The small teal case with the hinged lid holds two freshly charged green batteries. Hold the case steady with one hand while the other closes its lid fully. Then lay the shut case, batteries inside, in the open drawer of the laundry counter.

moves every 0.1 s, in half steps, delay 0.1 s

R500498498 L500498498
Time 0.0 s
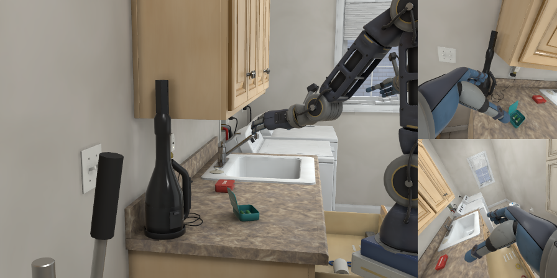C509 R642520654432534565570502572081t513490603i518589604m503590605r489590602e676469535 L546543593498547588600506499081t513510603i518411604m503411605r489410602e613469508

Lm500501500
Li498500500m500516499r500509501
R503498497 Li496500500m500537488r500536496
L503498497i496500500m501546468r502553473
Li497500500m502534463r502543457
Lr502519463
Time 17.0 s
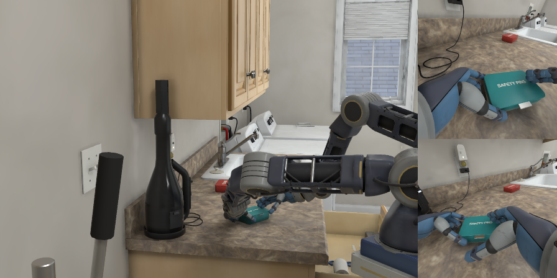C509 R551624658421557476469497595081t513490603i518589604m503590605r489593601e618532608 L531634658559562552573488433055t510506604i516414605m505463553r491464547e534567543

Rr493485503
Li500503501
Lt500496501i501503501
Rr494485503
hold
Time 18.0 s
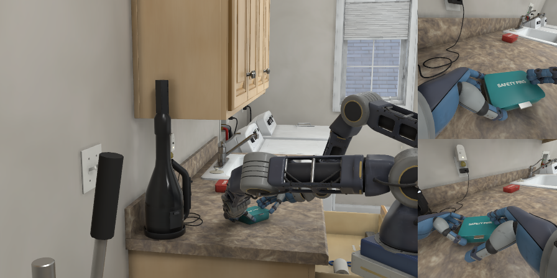C509 R551624658421557476469496595081t513490603i518589604m503590605r489589602e618532608 L531634658559562552573488433054t511505603i517414605m505463553r491464547e534567543

Lt499500499
hold
R502512492
Rr493490502
Lt500499500i500502500
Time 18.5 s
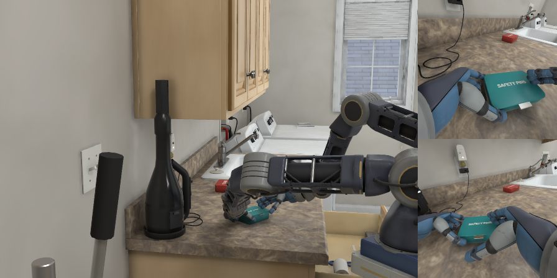C509 R551624658421557477469496595081t513490603i518589604m503590605r489588603e618532608 L531634658558562552573488433055t510506602i516415605m505463553r491464547e534567543

hold
Rr493491501
Lt501499500
Rr493492501 Li501501500
Li501500500
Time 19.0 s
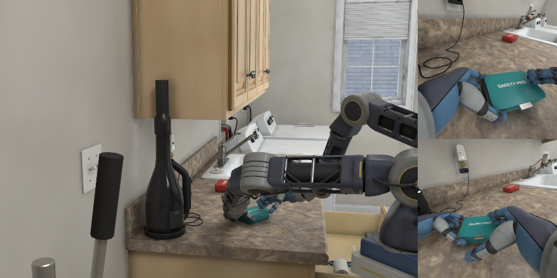C509 R551624658421557476469497595081t513490603i518589604m503590605r489589602e618532608 L531634658558562552573488433055t510506602i516415606m505463553r491464547e534567543

Rr493492502
Rr493493502
hold
hold
Li500500499
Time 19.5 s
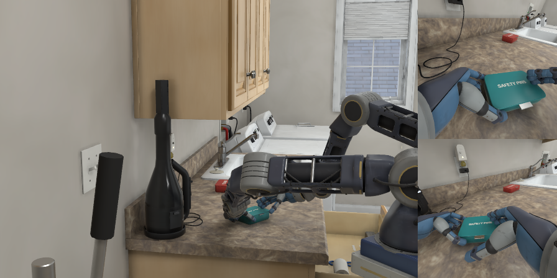C509 R551624658421557476469497595081t513490603i518589604m503590605r489589602e618531608 L531634658558562552573488433055t511506602i516415605m505463553r491464547e534567543

Rr493493502
hold
Rr493494502 L499496496
R501508494 L494488490i500499499
R501502494 L487480483i500499499
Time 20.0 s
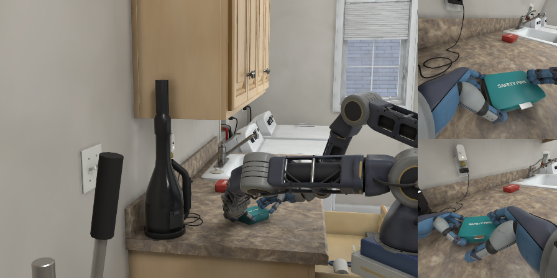C509 R551624658421557476469497595081t513490603i518589604m503590605r489589603e618531608 L531634657559562552573488433055t511506602i516415605m505463553r491464547e534567542

R503494497495498497500 L479462473i500498499
R502484502495494495500 L473444463
R497478512497490493500r496495501 L475426456t500502502i499496499m500501502r500501502
R493474523502484490500r498498500 L478416452t501503501i498495498m500500505r500501504
R489478532505478487500r503504499 L479416454t502504500m500500505r500502505
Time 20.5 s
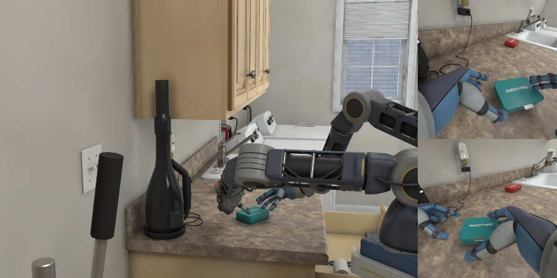C509 R550621660425560471464499593081t513490603i518589604m503590605r483584604e620529609 L525621649558562552573488433056t511507604i515415606m505463554r491465548e529554532

R487486538507474485500r505506498 L482426459i498497499m500500505r500501505
R489492539507474485500r505505498 L488444471i499496499m500500505r500500504
R491494533507478487500r504503499 L494464480r500500503
R495494523504484491500 L498482489t500501500m500500502
R497496512503490495500
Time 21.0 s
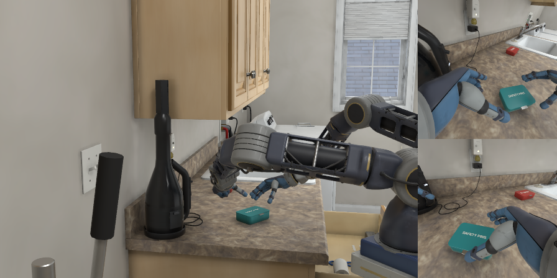C509 R547619669441571461444500583081t513490603i518589604m504590605r489590602e621536612 L521606641558562552573488433060t513510603i513413604m505463562r491466555e528545524

R499498504503494497500
R500498500
hold
hold
hold
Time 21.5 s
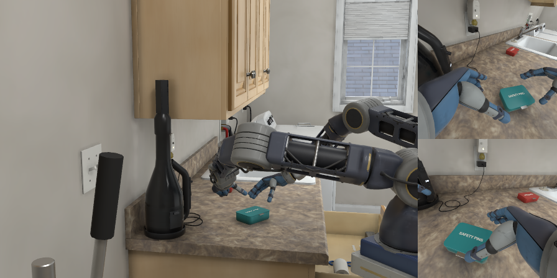C509 R547618670444572460441500581081t513490603i518589604m504590605r489590602e621537612 L521606641559562552573488433060t513511603i513413604m505463562r491466555e528546524

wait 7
Rt500498500i500503499m500501500
Rt500491496i500510495m500507496r500503498
Rt499485492i500516490m500511493r500510494
Rt498484488i500516489m500517488r500514492
Rt500488490i500513489m500512491r500514491
Rt501494494m500510492
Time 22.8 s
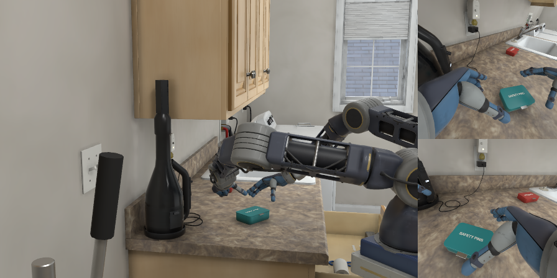C509 R547618670444572460441500581081t512471591i518607594m503607594r489606593e621537612 L521606641559562552573488433060t513511603i513413604m505463562r491466555e528546524

Rt501497497i500504494m500505496r500507494
Ri500502497r500504496
Rt500502501i500494504m500495504r500494504
R502504498t500509508i500488509m500488509r500487509
R500512498500500502500t500511509m500488509
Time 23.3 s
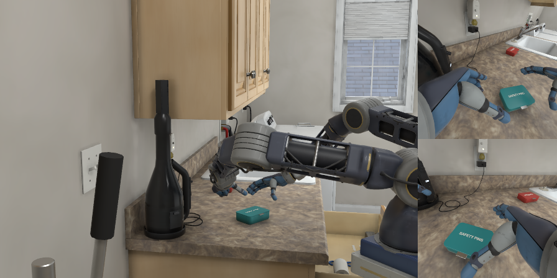C509 R547619670444572460441500581081t512472592i518604594m503605595r489603594e621537612 L521606641559562552573488433060t513511603i513413604m505463562r491466555e528546524

R499524496500498502500t500510507i500494505m500495504r500495503
R497534495i500497503m500496503r500498501
R497536495500498500500t500500501i500499501m500498501r500499501
R497534495t500505501i500492503m500493502
R497528495t500498499i500498501m500499501
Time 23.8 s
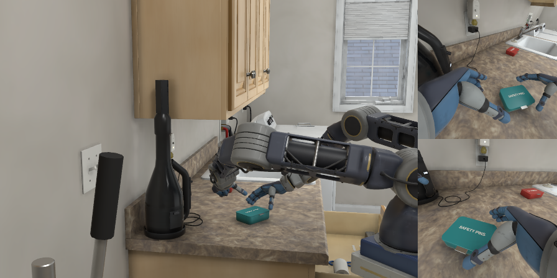C509 R546627669444572458440500580081t512481600i517596600m503596601r489597598e620545614 L521606641559562552573488433060t513511603i513413604m505463562r491466555e528546524

R499526494t500501500m500501500
R499516496t501500500
R500510498t500501500
hold
R500500498
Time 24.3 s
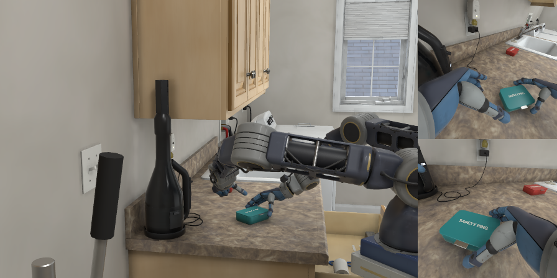C509 R545632669444572458440500580081t513483599i518596601m503597601r489597598e620548614 L521606641559562552573488433060t513511603i513413604m505463562r491466555e528546524

hold
hold
Rt500503502i500495503m500495503r500495503
Rt500511505i500488505m500488504r500488504
Ri500486504m500488503r500488503
Rt500511503i500489502m500489501r500490501
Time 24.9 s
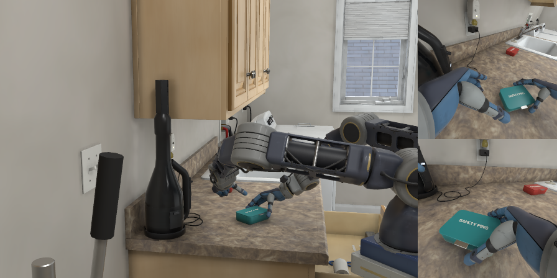C509 R545632669444572458440500580080t512492604i517583605m504585605r489585602e619548614 L521606641559562552573488433060t513511603i513413604m505463562r491466555e528546524

Rt500509501i500499500m500489500r500494500
Rt500495498m500494500r500494500
Rt500497500i500495501m500499501r500498500
Rt501514502i500486501m500496500r500497501
Rt501532502i500479501m500491500r500494501
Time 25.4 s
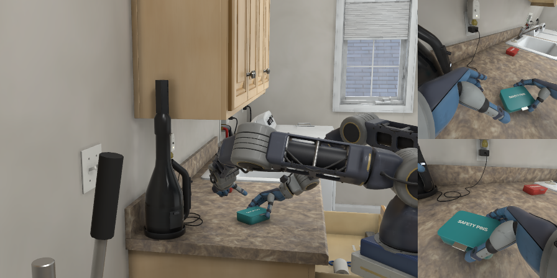C509 R545632669444572459440500580075t513492604i518579606m503580605r489581602e619548614 L521606641559562552573488433060t513511603i513413604m505463562r491466555e528546524

Rt501537500i499479500m500489499
Rt500534500i499477499m500484499r500493500
Rt500538500i499474497m500483498
R502498498r501493500
Rr501493500
hold
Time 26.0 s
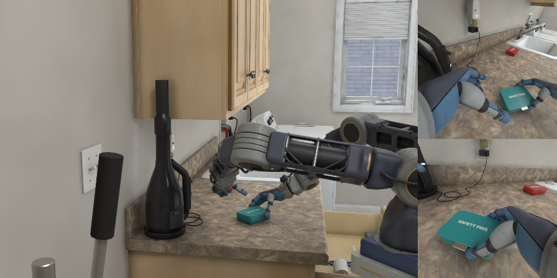C509 R545632669444572459440500580071t513494604i517577605m503578605r489579602e619548614 L521606641559562552573488433060t513511603i513413604m505463562r491466555e528546524

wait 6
R502496498
R502494498
R502486498t499540500i500476498m501485498
R505476497
R509460496
R515448495
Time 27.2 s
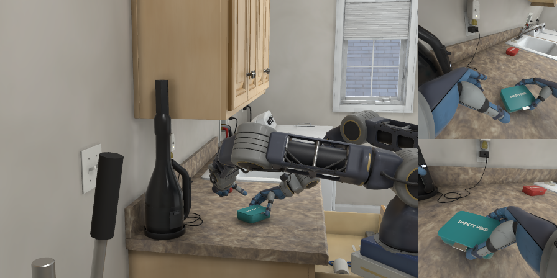C509 R546629669444572459440500580071t511494604i517577605m504578605r490579602e620544614 L521606641559562552573488433060t513511603i513413604m505463562r491466555e528546524

R521442497
R524446495
R519458496
R513472497
R507484497t502539500
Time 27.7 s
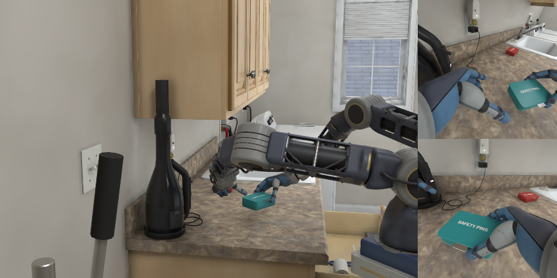C509 R550617668444572459440500580071t511494604i517577605m504578605r490579602e622532612 L521606641559562552573488433060t513511603i513413604m505463562r491466555e528546524

hold
hold
hold
R508498502500502502500
R518498504500506500500
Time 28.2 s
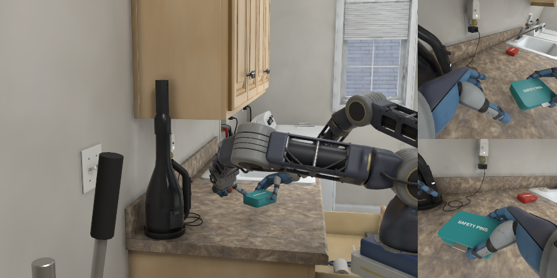C509 R551616668444572459441500580071t512494604i517577605m504578605r490579602e623532612 L521606641559562552573488433060t513511603i513413604m505463562r491466555e528546524

R529498507500512500500
R541500511500518500500
R556502516500524500500
R567502521500530500500e518474500
R577504523498534500500e517474498
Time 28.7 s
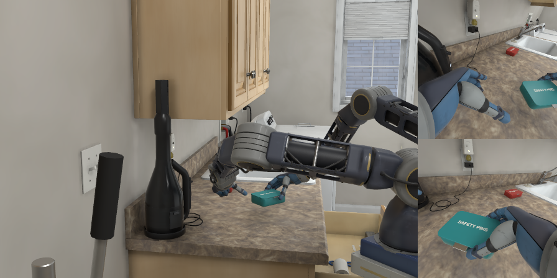C509 R563616672437572470457500590071t512494604i517577605m504578605r490579602e627526612 L521606641559562552573488433060t513511603i513413604m505463562r491466555e528546524

R581504524500538500500e515476497
R585504525500538500500t503539501i500476498m499485499r500493500e513480497
R585504525500538500500
R584504527500538500500
R582502526500540500500
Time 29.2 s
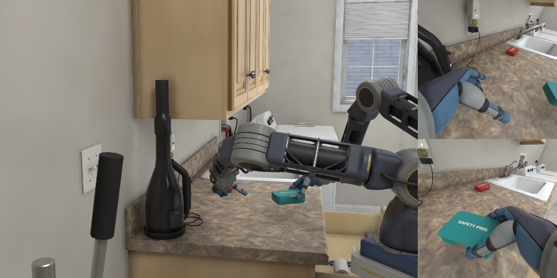C509 R587618681430572496494500600072t514493604i517577605m503578605r489579602e630520612 L521606641559562552573488433060t513511603i513413604m505463562r491466555e528546524

R582504526500540500500 L500498498
R581504524500538500500t500539500e493500496
R581504524500538500500e489502495
R581504524500538500500
R580506526500538500500
